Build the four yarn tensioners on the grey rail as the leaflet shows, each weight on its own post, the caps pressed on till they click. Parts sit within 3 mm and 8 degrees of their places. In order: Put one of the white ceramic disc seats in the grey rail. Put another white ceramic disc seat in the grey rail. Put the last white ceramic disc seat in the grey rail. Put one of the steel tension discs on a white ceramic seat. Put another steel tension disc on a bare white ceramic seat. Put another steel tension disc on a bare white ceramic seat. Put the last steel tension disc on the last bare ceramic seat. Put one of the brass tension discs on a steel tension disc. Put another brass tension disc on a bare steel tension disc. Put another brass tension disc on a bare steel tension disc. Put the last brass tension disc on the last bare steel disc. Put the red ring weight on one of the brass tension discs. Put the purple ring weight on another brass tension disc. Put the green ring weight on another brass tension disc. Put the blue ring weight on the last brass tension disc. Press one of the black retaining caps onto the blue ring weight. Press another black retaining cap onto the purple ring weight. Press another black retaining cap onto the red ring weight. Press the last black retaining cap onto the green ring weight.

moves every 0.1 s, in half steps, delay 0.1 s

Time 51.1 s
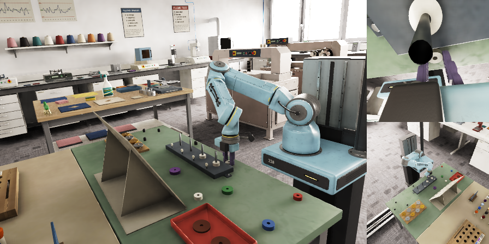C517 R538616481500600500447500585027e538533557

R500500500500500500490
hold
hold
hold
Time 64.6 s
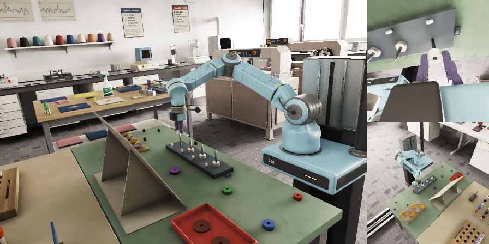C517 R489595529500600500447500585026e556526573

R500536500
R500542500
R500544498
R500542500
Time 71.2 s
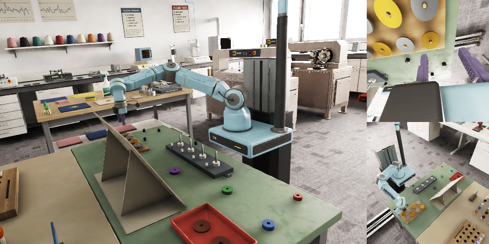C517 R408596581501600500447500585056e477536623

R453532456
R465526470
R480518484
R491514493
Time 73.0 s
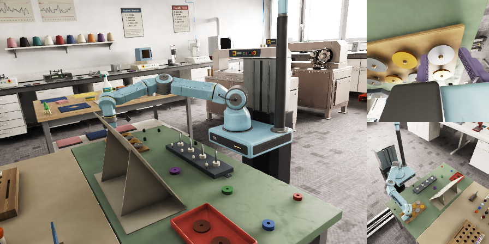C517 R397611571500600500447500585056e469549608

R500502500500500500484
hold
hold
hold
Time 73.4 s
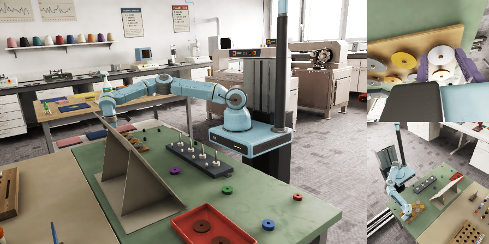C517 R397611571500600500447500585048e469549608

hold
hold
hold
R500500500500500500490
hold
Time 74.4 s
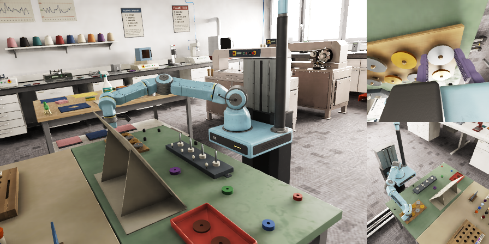C517 R397611571500600500447500585047e469549608

R517468488
R535468474
R559472458
R577476444e519466528
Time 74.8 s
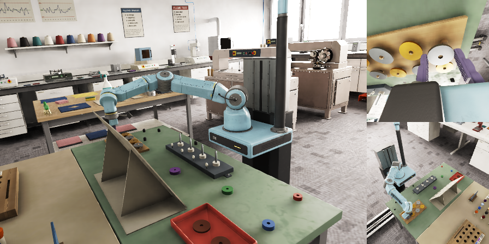C517 R401605568500600500447500585047e470544610

R585480441
R585482439
R587484440
R588486438
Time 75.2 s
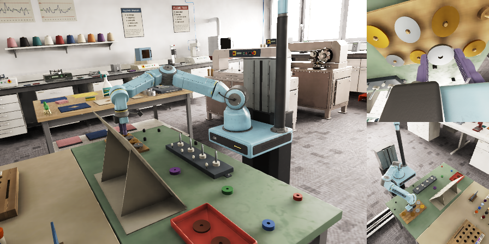C517 R419600556500600500447500585047e474536614

R588486438
R586486437
R586486437e502486484
R586486437
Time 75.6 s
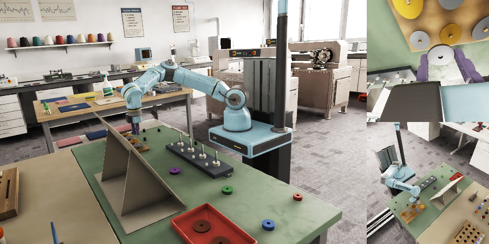C517 R438597542500600500447500585047e476530613

R588488438
R588488438500500500500
R586488437
R585488439e495494457
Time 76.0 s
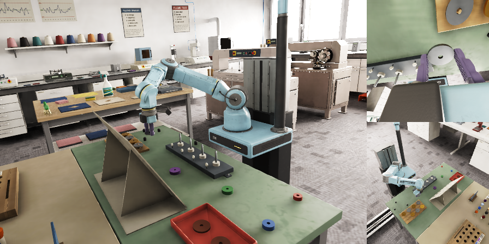C517 R457595529500600500447500585047e476527607

R588490438
R585492439
R586490437
R585492439
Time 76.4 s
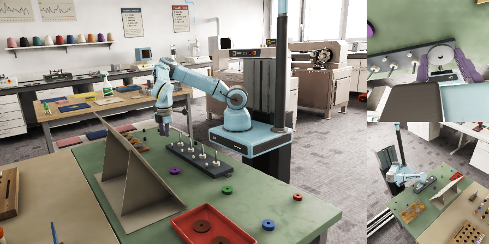C517 R477592515500600500447499585047e475525595

R585494439e498502431
R585494439
R585498439
R583500441
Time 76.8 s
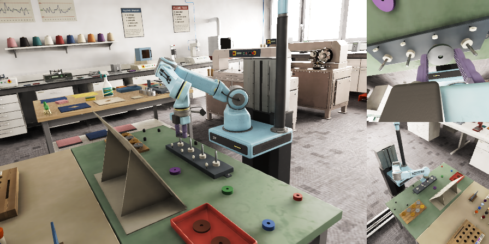C517 R496591502500600500447500585047e475524580

R570502448
R553506460e506512444
R533508476
R515508490
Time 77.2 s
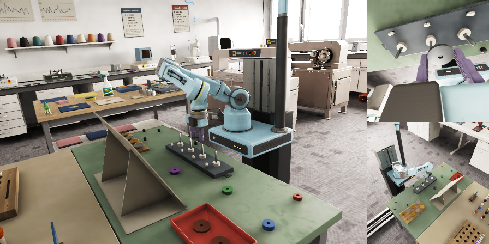C517 R512592491500600501447500585047e478525564

R506508497
R502508498
R500504500
hold
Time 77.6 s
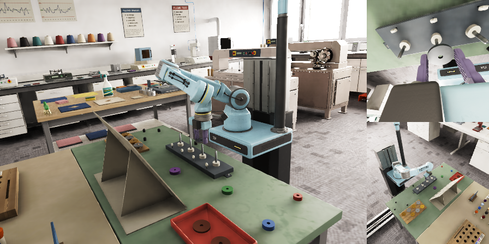C517 R514594489500600500447500585047e478527561

hold
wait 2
R502508500
R504516500
R504520498
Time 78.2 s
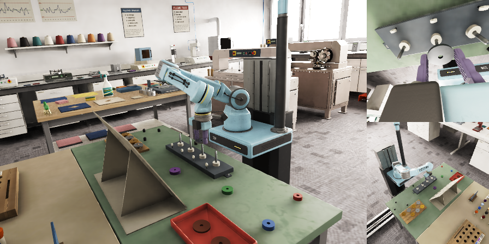C517 R514594489500600500447500585047e478527561

R502522500
R500530500
R500538500
R500542500
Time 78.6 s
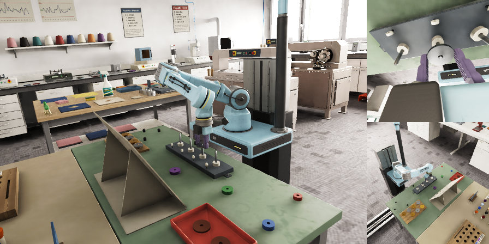C517 R514600489500600500447500585047e477530559

R500540502
R500528500
R500514500
R500506500
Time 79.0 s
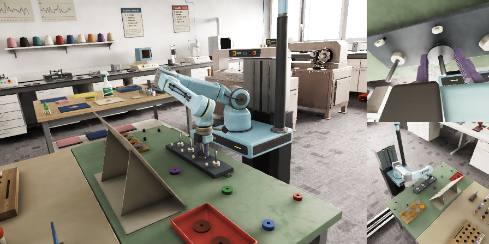C517 R514608489500600500447500585047e475535558

R500502500
hold
hold
R500500500500500500510
R500500500500500500509
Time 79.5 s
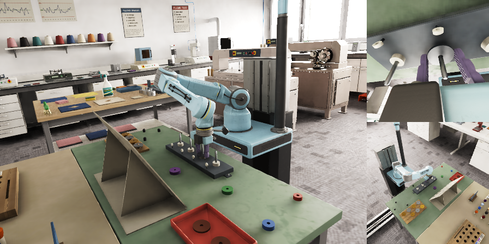C517 R514609489500600500447500585047e475535557

hold
hold
hold
R502498496
R502486496
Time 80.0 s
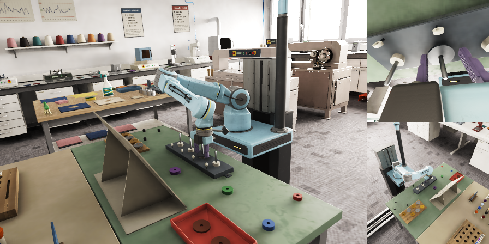C517 R514609489500600500447500585056e475535557

R502468498e503486506
R496446502e506472515
R487426505e511454525
R468428516e507454545
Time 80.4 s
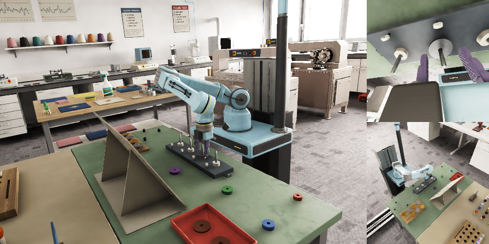C517 R514602489500600500447500585056e476532558

R438456535e498470566
R414480547e491488577
R410492550e489498577
R410500548
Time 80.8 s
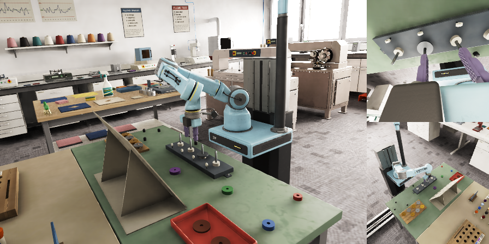C517 R502591495500600500447500585056e476525572

R408506548
R410508548
R410510548
R410512548e494514552
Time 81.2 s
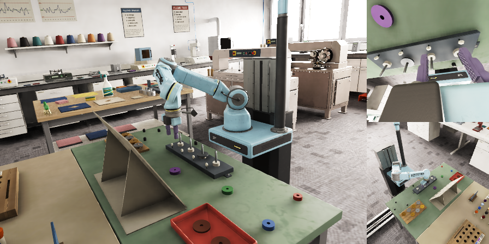C517 R482592506500600500447500585056e475525586

R410514550
R412516550
R412516548
R410516548
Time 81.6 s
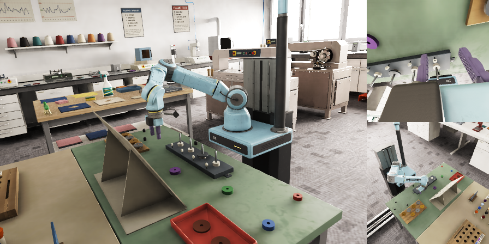C517 R462595517500600500447500585056e474528596

R410518548
R410518548e492526521
R410518548
R412518548
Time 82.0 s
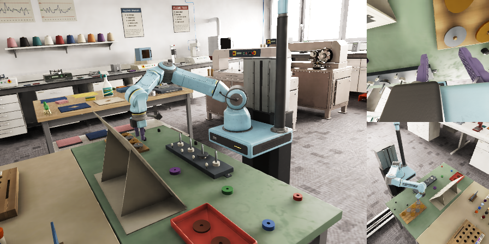C517 R442599527500600500447500585056e473532601

R414518547
R421518541
R436516533
R455512521
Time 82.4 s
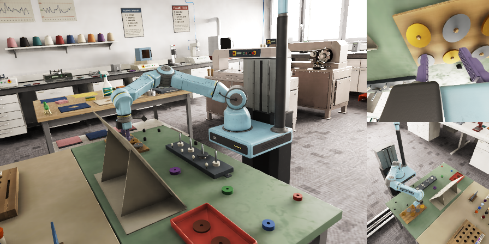C517 R423603538500600500447500585056e471538602

R477510511
R489508505
hold
hold
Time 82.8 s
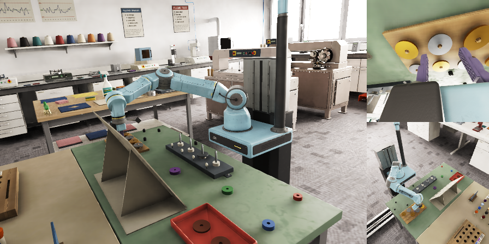C517 R416605541500600500447500585056e470540601

hold
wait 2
R496508496
R493516493
R495524493
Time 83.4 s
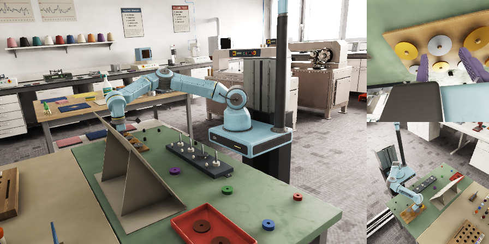C517 R416606541500600500447500585056e469541601

R498526498
R498518502
R497506506
R498500504
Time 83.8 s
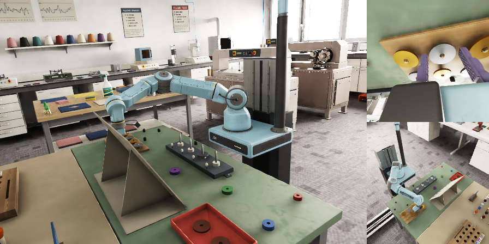C517 R415610540500600500447500585056e468544600

hold
hold
R500500500500500500483
hold
hold
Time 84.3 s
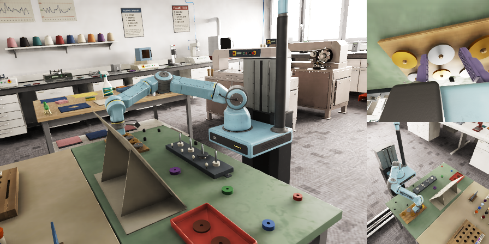C517 R414611540500600500447500585056e468544600

hold
hold
hold
hold
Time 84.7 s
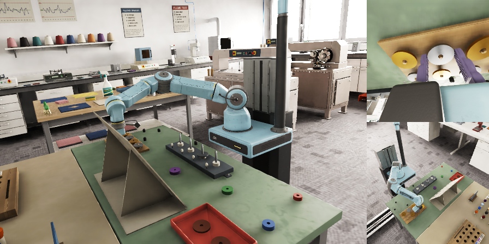C517 R414611540500600500447500585048e468544600

hold
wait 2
R500490500
R500476500500502500500
R504462498500508500500
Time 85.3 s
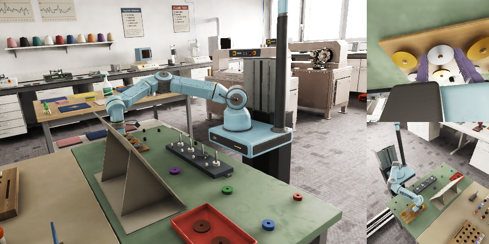C517 R414610540500600500447500585047e468544600

R515454496500514500500
R543454491500524500500
R574458486500534500500e519462530
R588466484500536500500
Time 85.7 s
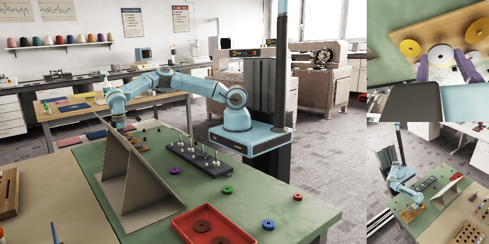C517 R419601539500600500457500590047e471537602

R592472484500536498500
R594476485500536498500
R594480485500538500500
R588484486500538500500
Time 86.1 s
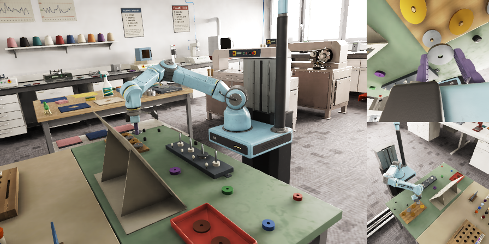C517 R439594536500600500484500599047e475529608

R580488487500536500500
R561494491500528498500e505496509
R539498494500518498500
R516500498
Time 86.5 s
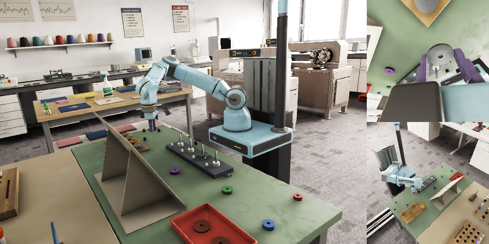C517 R456591533499600501510500599047e478525611

R504500498498502500500
hold
R500500500500500500500
hold
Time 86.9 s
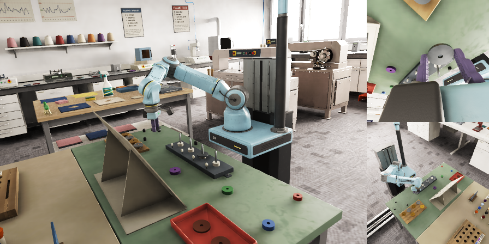C517 R458592533500600500514500599047e478526611

hold
B500501503
B500501511
B500500523
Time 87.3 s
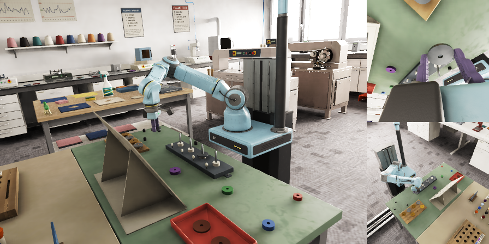C517 R459592533500600500514500599047e478525611

B500499536
B500500547
B500500557
B500500564
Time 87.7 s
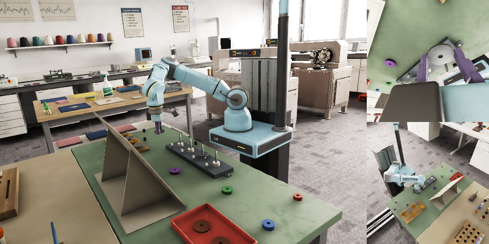C517 R466592521500600500503500600047e477525600

B500500570
B500500573
B500500575
B500500575
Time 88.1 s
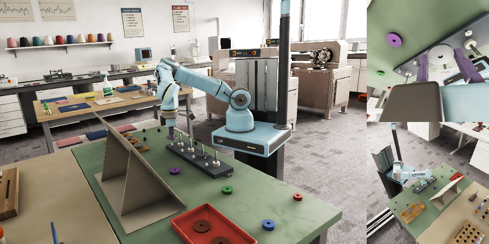C517 R484592498500600500482500598047e478525579

B500500573
B500500568
B500500561
B500500554
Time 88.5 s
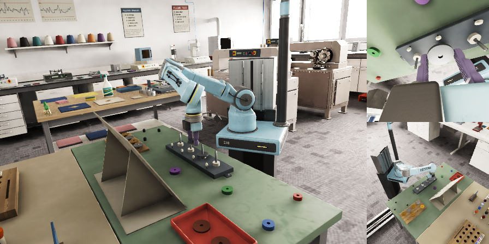C517 R507592480500600500461500592047e484525557

B500500544
B500500532
B500500520
hold
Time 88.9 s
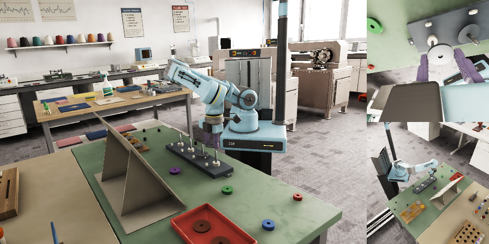C517 R524592471500600500449500586047e490525544

hold
hold
hold
hold
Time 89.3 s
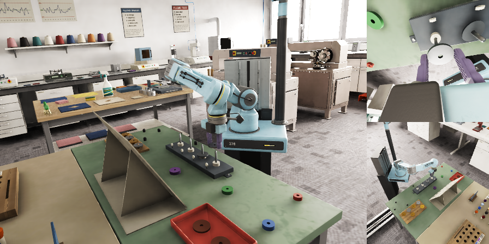C517 R525592470500600500448500585047e491525543

R502512500
R504522498
R502520498
R500512500
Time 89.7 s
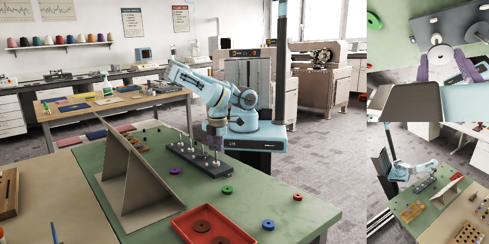C517 R526595470500600500447500585047e490527542

R500512500
R500518500
R500530500
R500542500
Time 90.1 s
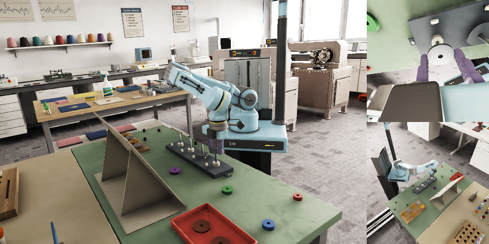C517 R526598470500600500448500585047e490529541

R500546500
R500540502
R500528502
R500516502
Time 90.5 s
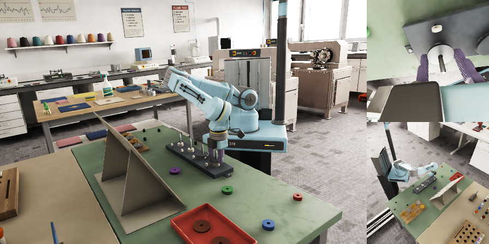C517 R526607470500600500447500585047e488534540

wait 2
R498500500
hold
R498500500500500500510
R500500500500500500509
hold
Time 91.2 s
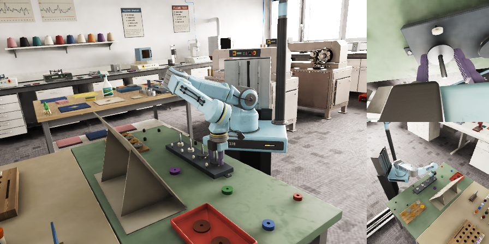C517 R526609470500600500448500585047e488535539

hold
hold
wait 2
R500498498
R502494496
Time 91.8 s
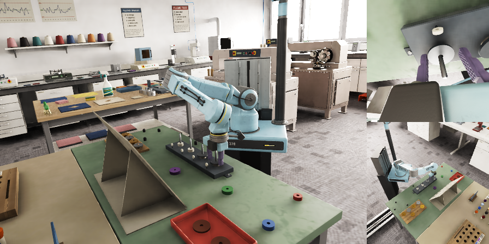C517 R526609470500600500448500585056e488535539

R502476498
R498456502e505478511
R487436509e503466527
R472430519
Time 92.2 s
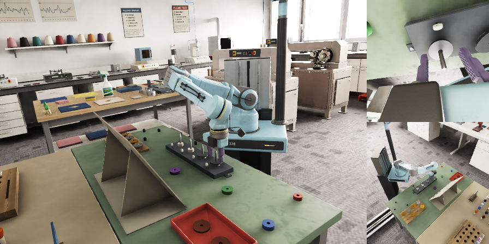C517 R526603470500600500448500585056e489532540

R449450540
R425478558
R414496567
R414502567e478502586
